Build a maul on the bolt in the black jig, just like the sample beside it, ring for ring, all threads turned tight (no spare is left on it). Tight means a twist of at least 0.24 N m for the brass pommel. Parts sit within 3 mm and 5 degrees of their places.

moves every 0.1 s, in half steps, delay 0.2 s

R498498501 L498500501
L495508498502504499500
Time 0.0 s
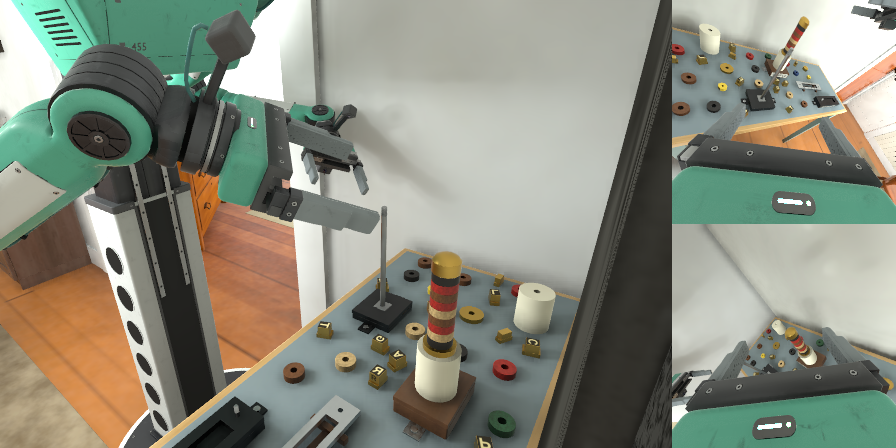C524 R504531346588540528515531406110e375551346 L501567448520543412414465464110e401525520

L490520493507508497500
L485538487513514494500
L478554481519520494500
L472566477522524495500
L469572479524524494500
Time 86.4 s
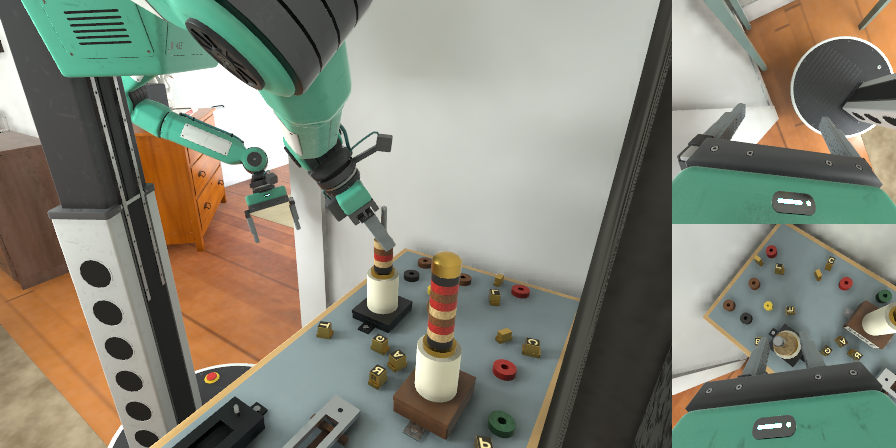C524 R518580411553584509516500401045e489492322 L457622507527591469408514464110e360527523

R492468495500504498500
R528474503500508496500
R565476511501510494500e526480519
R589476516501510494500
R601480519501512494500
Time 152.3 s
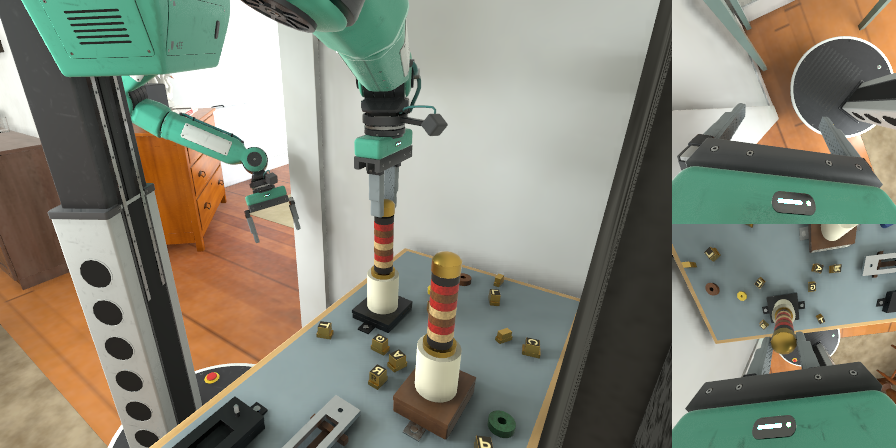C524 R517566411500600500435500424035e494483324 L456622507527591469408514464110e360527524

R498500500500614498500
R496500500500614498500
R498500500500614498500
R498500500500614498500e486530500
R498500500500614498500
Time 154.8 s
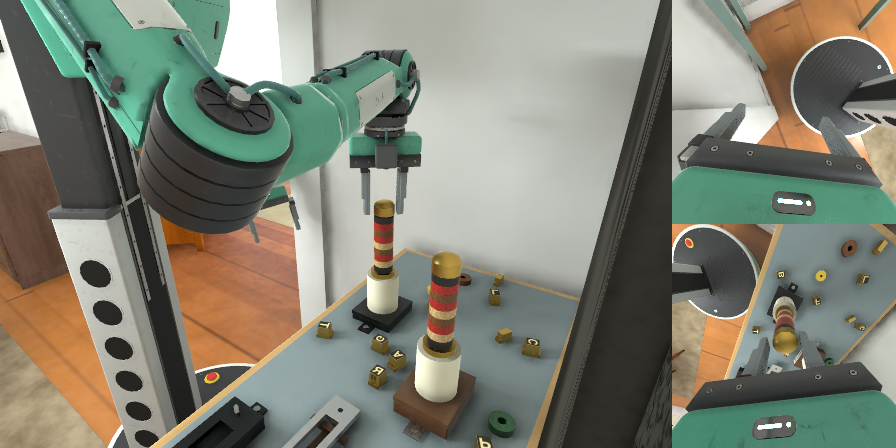C524 R517566410500600500600500499044e475519328 L456622507527591469408514464110e360528523

R498496500500386502500
R498498500500386502500
R498498500500388500500e523460490
R498498502500388502500
R498496502500388502500
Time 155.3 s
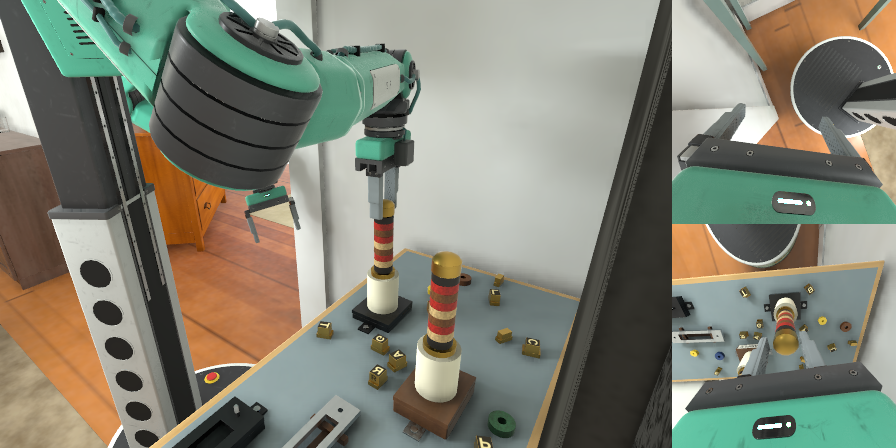C524 R517566410500600500552500585045e481509325 L456622507527591469408514464110e360527523

R498498502500386502500
R498498500500386502500e519464496
R500498500500388502500
R500498500500388502500
R498498502500386500500e518466500
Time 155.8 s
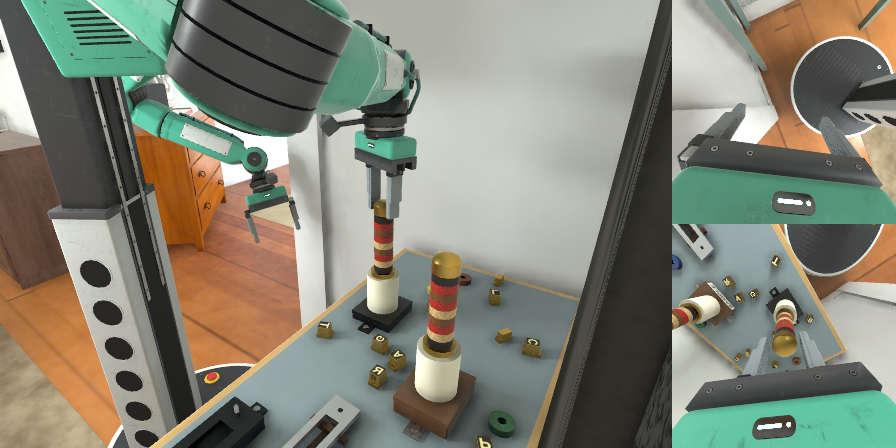C524 R517566410500600500444500583045e486500323 L456622507527591469408514464110e360528523

R498498502500386500500
R498496500500388502500
R498498500500386502500
R498498502500386500500e516468504
R498498502500388500500
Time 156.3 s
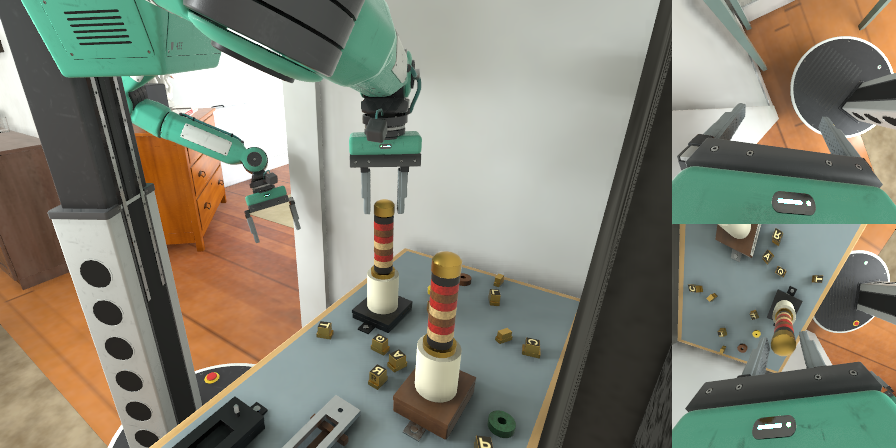C524 R517566410500600500400500495045e490491323 L456622507527591469408514464110e360528523

R498496500500388500500
R498498500500388502500
R498498500498386502500e517466508
R500498500500386500500
R500498502500386500500
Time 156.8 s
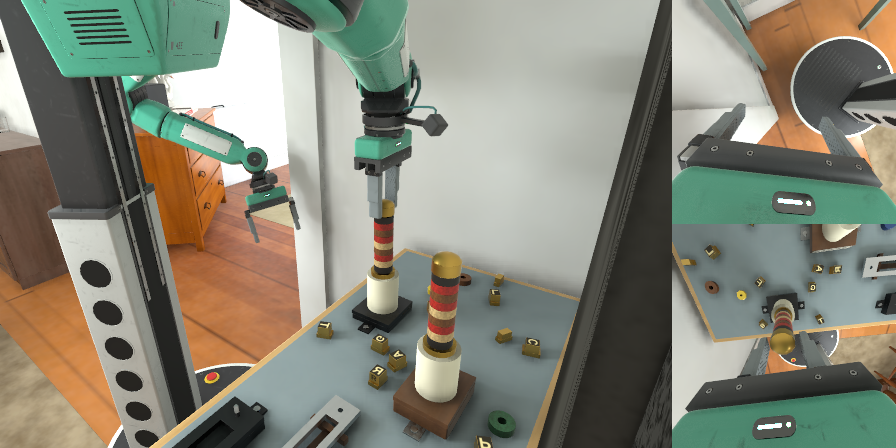C524 R517566410500600500453500411045e494483324 L456622507527591469408514464110e360527523

R498498502500386500500
R498498502500388500500e515468512
R498498500500388502500
R498498500498402502460
R498498500500478500460
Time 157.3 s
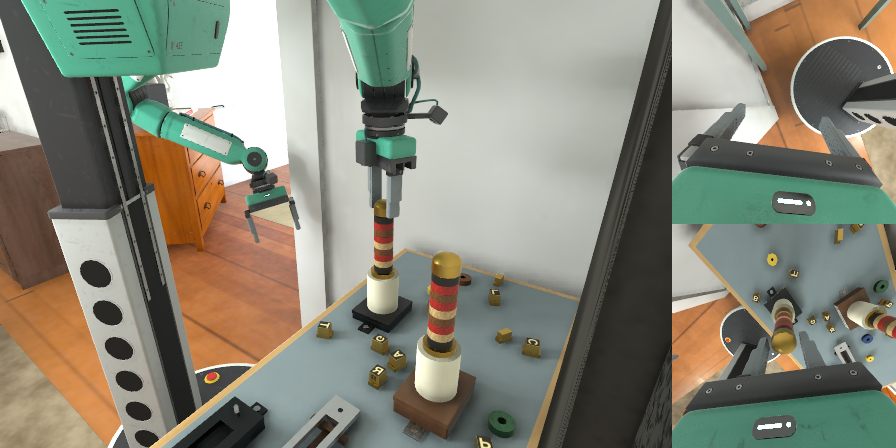C524 R517566411500600500544500410045e498475326 L456622507527591469408514464110e360527523

R498498500500562498465
R498498500500606498500
R498498500500612498500e489526491
R498498500500614498500
R498498500500614498500
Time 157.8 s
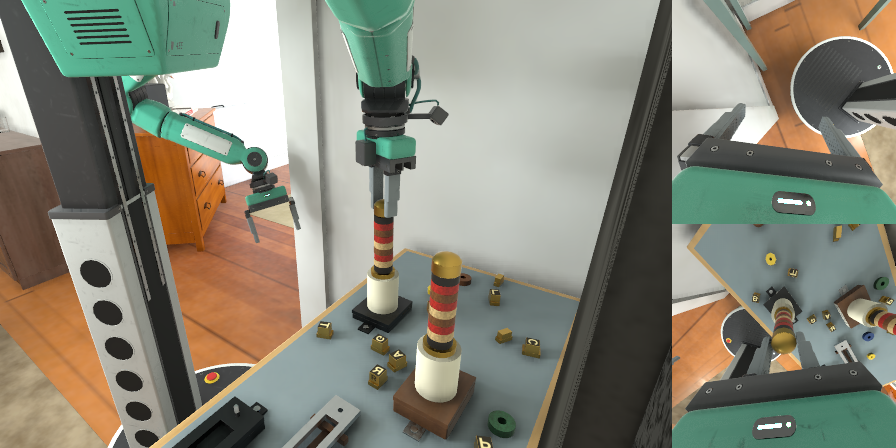C524 R517566411500600500532500405035e498476326 L456622507527591469408514464110e360527524

R498498500500614498500
R498498500500614498500e489524495
R498498500500612498500
R498498500500612498500
R498498500500614498500
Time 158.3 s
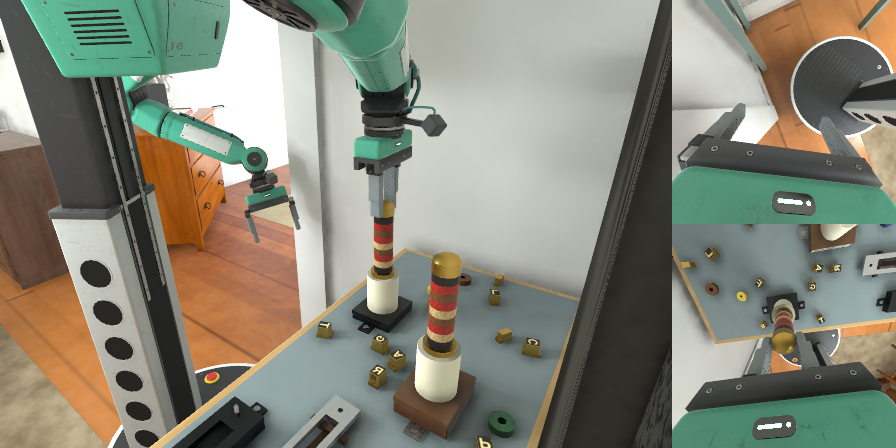C524 R517566411500600500443500418035e494483324 L456622507527591469408514464110e359527524

R498498500500614498500e486528497
R498498500500614498500
R498498500500612498500
R498500500500614498500
R498500500500612498500e484528498
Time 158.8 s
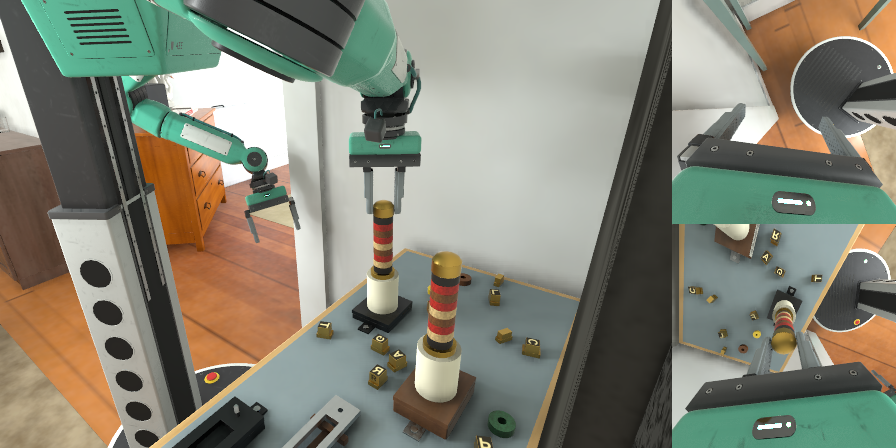C524 R517566410500600500400500507035e490491323 L456622507527591469408514464110e360527523

R498500500500612498500
R500500500500614498500
R498500500500614498500
R498500500498614498500e484532502
R496500500498612498500
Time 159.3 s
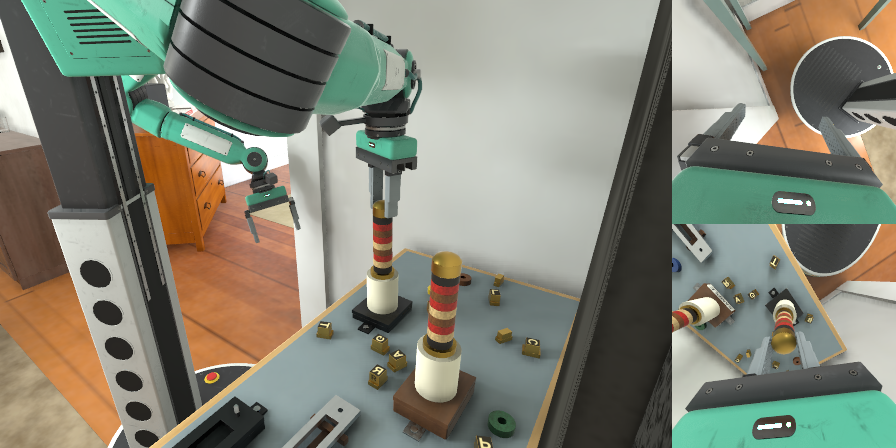C524 R517566410499600500455499589035e486500323 L456622507527591469408514464110e360527524

R498500500498614498500
R498500500498614498500e481534508
R496500500498612498500
R496500500498612498500
R496500500500614500500e479538512
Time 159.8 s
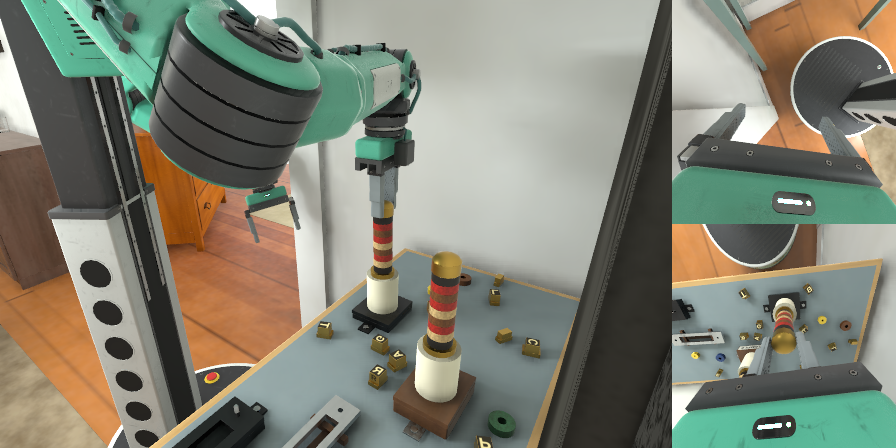C524 R517566411500600500562500578035e481509324 L456622507527591469408514464110e360527524

R498500500500614500500
R498500500500606498500
R496500500500568498500
hold
hold
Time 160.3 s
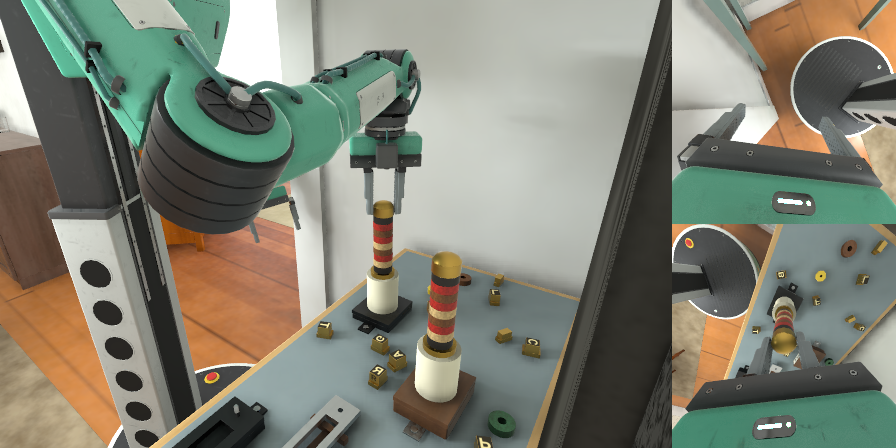C524 R517566410500600500600500492035e475519328 L457622507527591469408514464110e360528524

hold
R500500502500456500510e515478494
R498500502500410500500
R500500500500392500500
R498498500500390502500
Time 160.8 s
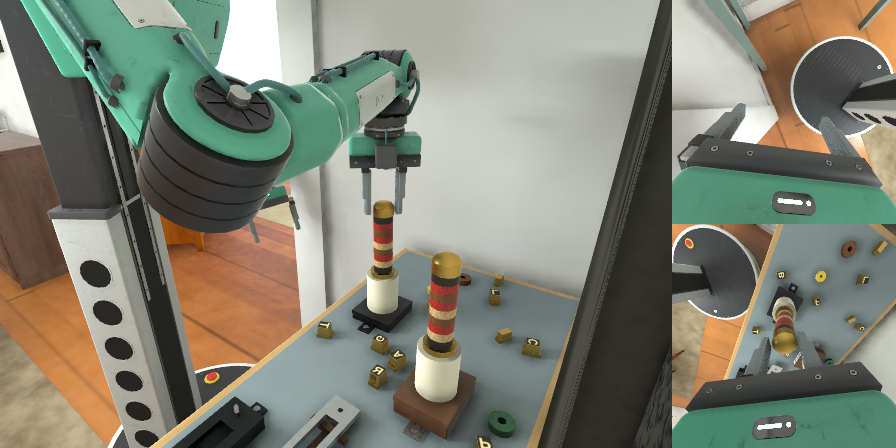C524 R517566410500600500600500508045e475519328 L456622507527591469408514464110e360527523

R498496500500390502500e525460489
R498496502500390500500
R500498500500390500500
R498498500500390502500e523462494
R498498502500390502500
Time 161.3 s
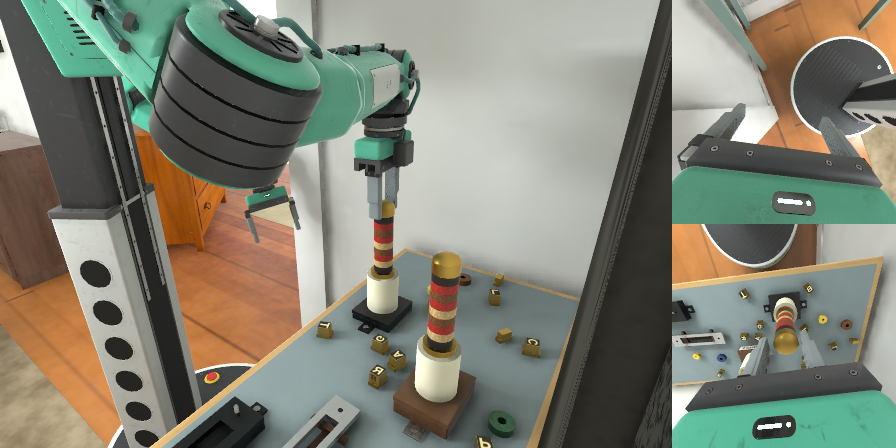C524 R517566410500600500546500589045e481509324 L457622507527591469408514464110e360527523

R498498502500390502500
R498498500500390502500
R500498500500390500500e518464498
R498498500500390500500
R498498502500392502500
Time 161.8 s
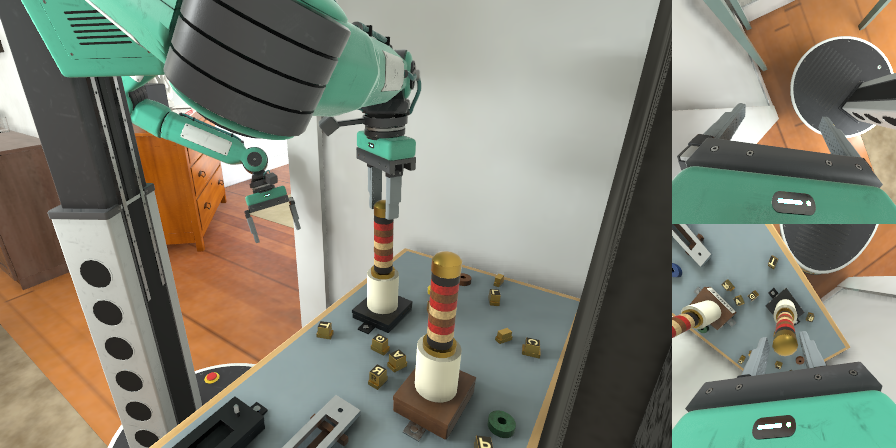C524 R517566410500600500450500586045e486500323 L456622507527591469408514464110e360528523

R498498502500392502500
R498496500500390500500e518466502
R498496500500390500500
R498498502500390500500
R498498502500390500500
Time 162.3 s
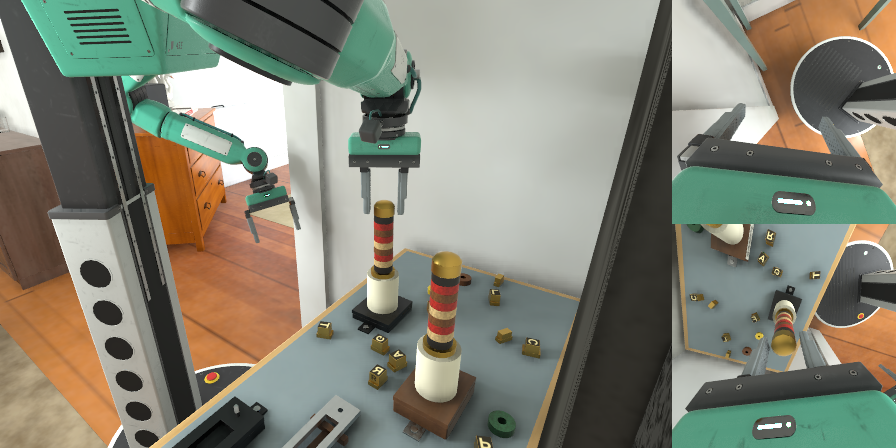C524 R517566410500600500400500504045e490491323 L457622507527591469408514464110e360527523

R500498502500390500500
R498498500498390502500e517468508
R498498500498390502500
R500496500500390500500
R498498502500390500500e515466508
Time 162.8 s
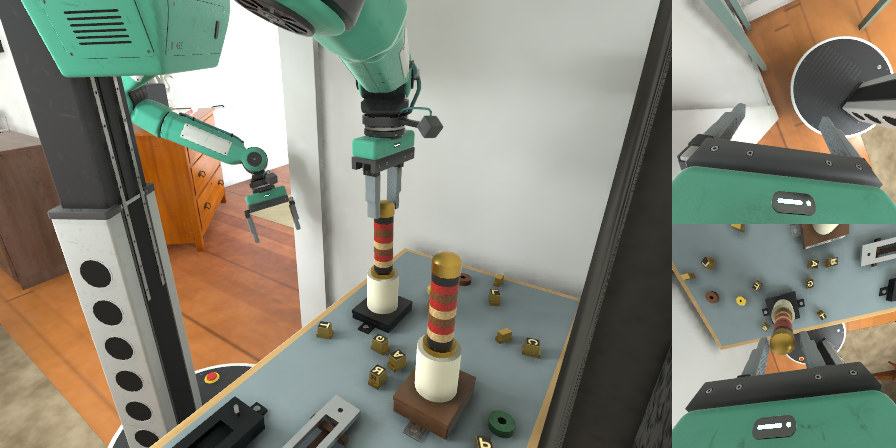C524 R517566410500600500442500418045e494484324 L456622507527591469408514464110e360527523

R496498500500392500500
R498498500500406500460
R498498500500480500460
R498498500500560500460
R498498500500602500490
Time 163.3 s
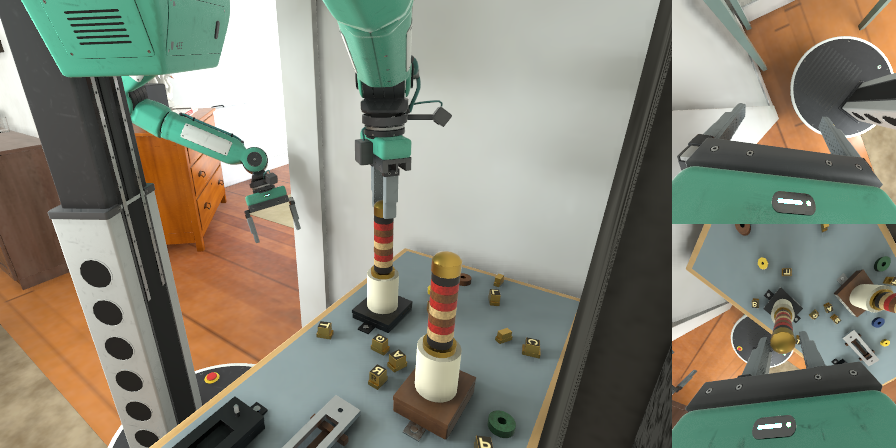C524 R517566410500600500528500404035e497476326 L456622507527591469408514464110e360527523

R498498500500610500490
R498500500500610498490e489526495
R498500500500612498500
R498500500500612498500
R498500500500612498500
